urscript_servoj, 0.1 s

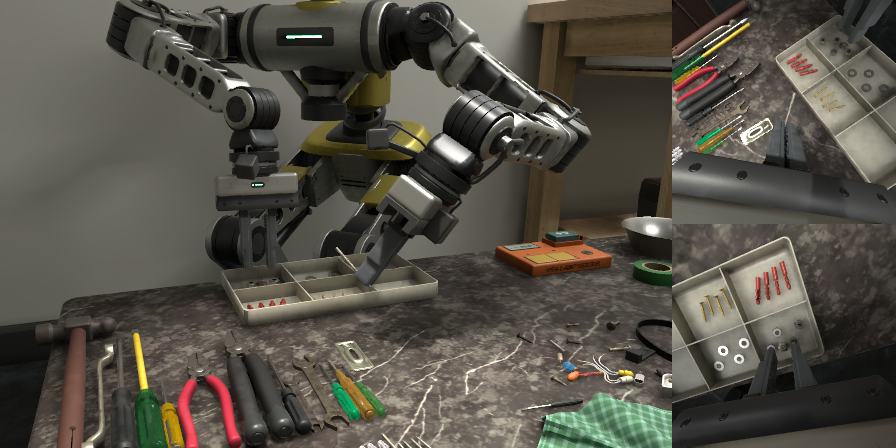R joints 92 -6 -114 76 -89 60 -138, 440 106 461, 13 11 -99, 65 -76 0, 20. L joints 32 52 -25 88 83 -78 -79, 503 299 494, 26 -50 -83, -96 -5 -28, 2. Torso joints 18. Camera 1112 554 739, -87 -42 -27, -44 90 0
servoj([1.6092, -0.0969, -1.9872, 1.3283, -1.5484, 1.0473, -2.4024]) # right
rq_move(208) # right
servoj([0.5652, 0.9098, -0.4284, 1.5332, 1.4549, -1.3627, -1.3715]) # left
rq_move(250) # left
set_torso([0.018])

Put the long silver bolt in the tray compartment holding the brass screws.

servoj([1.6734, -0.0219, -1.9606, 1.4338, -1.5294, 1.0743, -2.3892]) # right
rq_move(150) # right
servoj([0.6493, 0.8915, -0.5311, 1.6121, 1.3172, -1.4912, -1.0076]) # left
rq_move(255) # left
